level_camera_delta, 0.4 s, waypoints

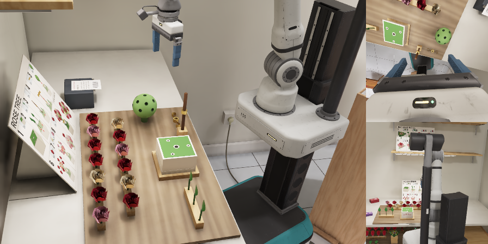R -13 544 1157, 0 100 0, -56 0 83, 110. Base. Camera 870, 5 57 82, 100 -8 0

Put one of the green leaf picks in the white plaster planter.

R501500498 B503498581
